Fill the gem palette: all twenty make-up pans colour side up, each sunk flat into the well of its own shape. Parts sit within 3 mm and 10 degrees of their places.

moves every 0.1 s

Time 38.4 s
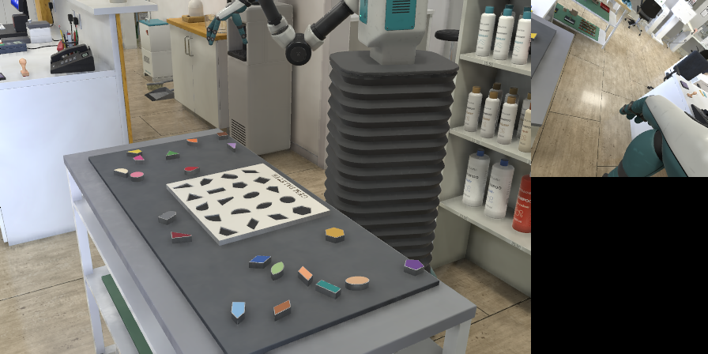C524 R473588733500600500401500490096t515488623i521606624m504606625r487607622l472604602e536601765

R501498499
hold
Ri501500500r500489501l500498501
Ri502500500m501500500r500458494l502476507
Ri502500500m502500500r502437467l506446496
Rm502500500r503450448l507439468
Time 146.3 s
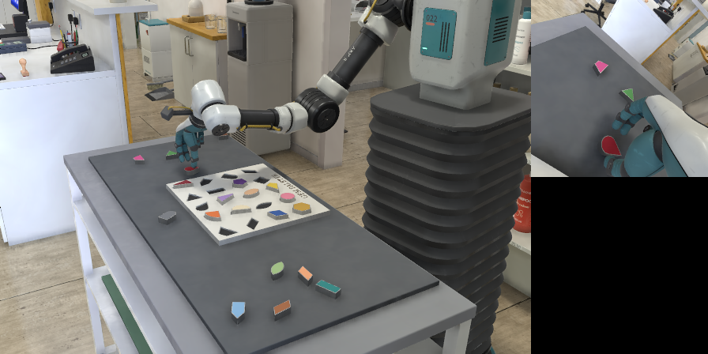C524 R453642597500600500444500583037t514520624i524573625m507573625r490541566l479539560e540611608

R501502500500481500500
R501503499500485501500
R502505499500489501500
R501507499
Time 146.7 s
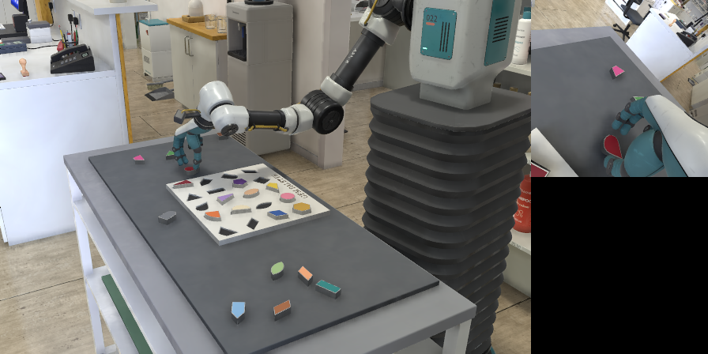C524 R453644597500600500428500569037t514520624i524573625m507573625r490541566l479539560e544614613

R501508500500498500500t501509500i500495500m500495500
R501506500t501510500
R501503500t500504500m500495500
Rt500503500i499495500m500495500
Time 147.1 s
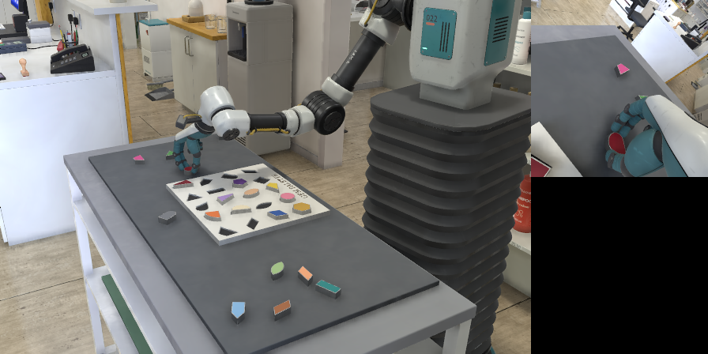C524 R453648597500600500426500568025t515528624i524568625m507568625r490541566l479539560e544614614

R502500500t500498500m499500500
Rt500503499i499499499m500499499
Rt501508498i500499499m500497499r500500497l501501498
Rm500497499
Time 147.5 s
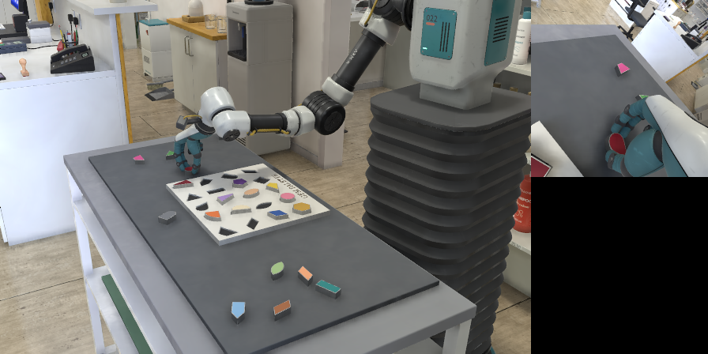C524 R453648597500600500426500568023t515528624i523566625m506567625r490541565l479539559e545614614

Ri500498500m500497499r500500497l501500497
Rt500507499i499497500m500496499r500500497l501500497
R501495500t500508498i499496499r500500497
R501491500t500509498m500495499r500500497l500500498
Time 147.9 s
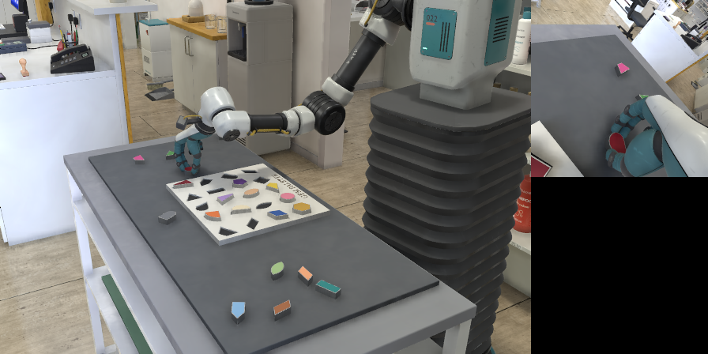C524 R454648597500600500426500568022t515529624i523566625m506567625r490540561l479539556e544614614

R501486500i500495499m500494498r500500497l500500498
R501483499
R502483495500498500500i500496499r500501497l500501498
R504484490500495500500
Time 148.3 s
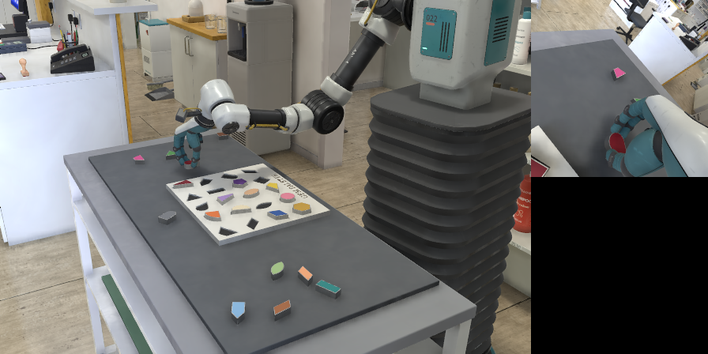C524 R453642596500600500426500567021t515529624i524565625m507566625r490541558l479540553e543613613

R507486479500490500500
R510488469500486500500r499501499l500501499
R512491457500481500500
R514493448500476500500
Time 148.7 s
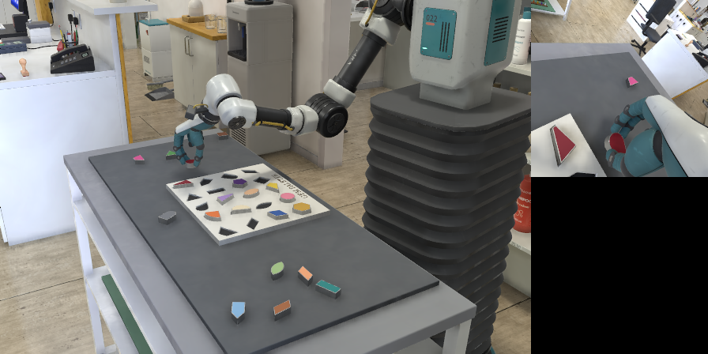C524 R457638585500600500415500552021t515529624i524565625m507566625r490542557l478541552e546615607

R516493444500473500500r500501499l500501499
R516493443500473500500
R516494443499473501500
R516496443499473501500
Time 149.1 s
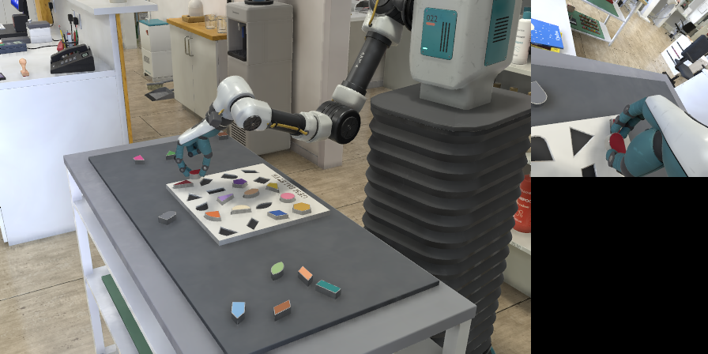C524 R462636562500600501402500518021t515529624i524565625m507566625r490543556l478542551e553615594

R515497448499475500500t501510497m499494498r500501500
R513498456500479500500t501511497i499496499
R510501468500484500500t501512497i499495499m499493498
R507505477499489500500
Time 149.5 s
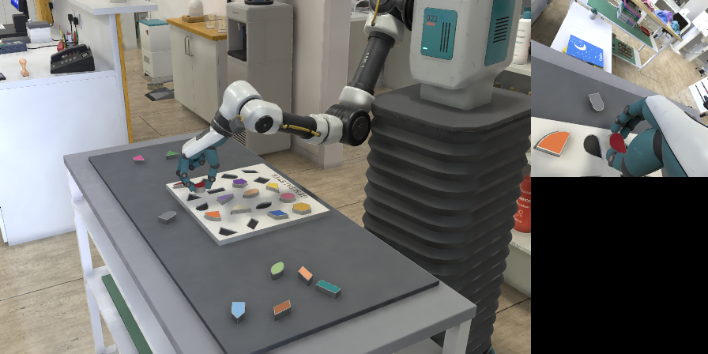C524 R467636544500600501401500488021t515529624i524566625m506566625r490543556l478542551e557613585

R504507487499494500500
R503508495
R502506499
hold
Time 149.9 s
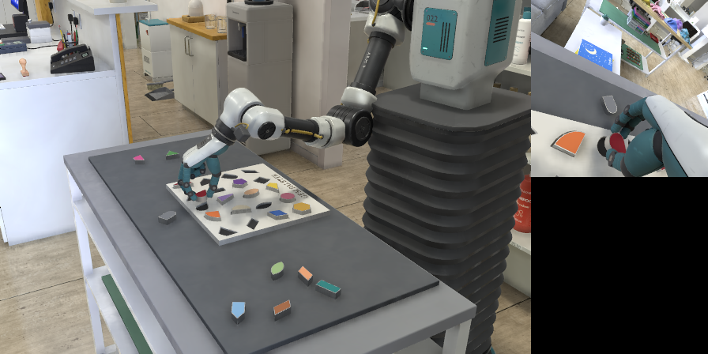C524 R468640541500600500402500482021t515529624i524565625m506566625r490543556l478542551e558613585

hold
hold
R502500500
R502502500500499500500
R502506499
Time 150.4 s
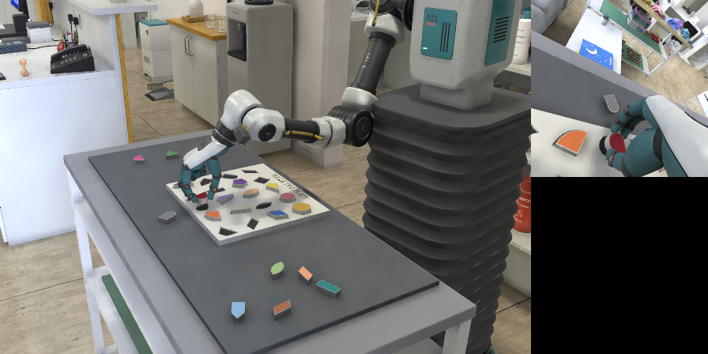C524 R468641541500600500402500482021t515529624i524565625m506566625r490543556l478542551e558614585

R502509500
R502509500
R502506500
R501502500
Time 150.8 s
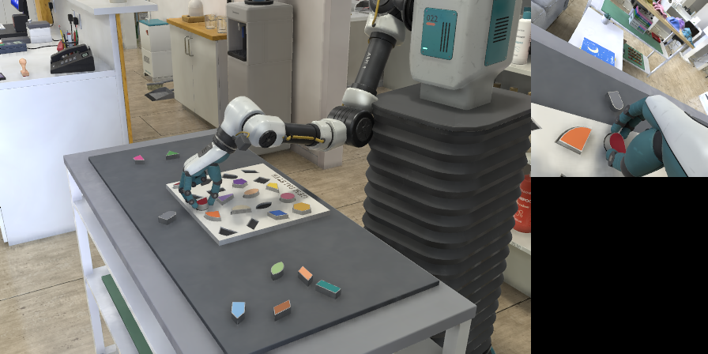C524 R468645540500600500402500481021t515529624i524565625m506566625r490543556l478542551e559614585

R501501500
hold
hold
hold
Rt500506499i500498500m500496499
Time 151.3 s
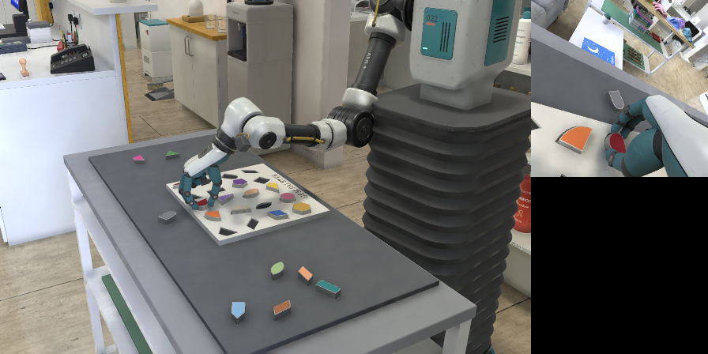C524 R468645540500600500402500481021t515529624i524566625m506566625r490543556l478542551e559614586

R501497500t499500500i500499500m500499500
R501496500t500498500i500502500m500502500
R501494500t500496500i500504500m500504500
R501490500
